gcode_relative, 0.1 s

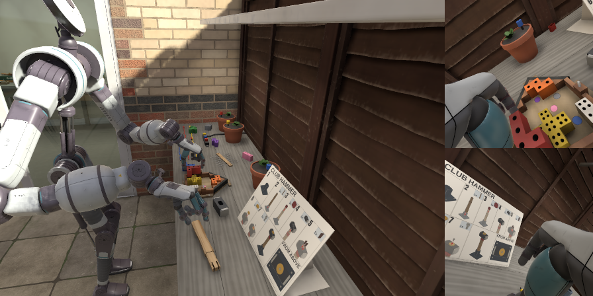R 518 -600 950, 37 -28 -88, 76 -46 47, 36, tips 22 19 153, 22 96 155, 8 54 93. L 563 -51 857, 1 0 -100, -100 3 -1, 48, tips 20 -11 153, 21 -103 154, 9 -56 79. Base. Camera 453 -1340 1571, 19 89 -42, 98 -20 2

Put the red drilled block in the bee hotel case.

T1 G91 G1 X0.0 Y0.0 Z0.0 A0.0 B0.0 C0.0 S35.9
T2 G91 G1 X-0.2 Y-0.1 Z-1.0 A-0.2 B0.0 C0.3 S33.1
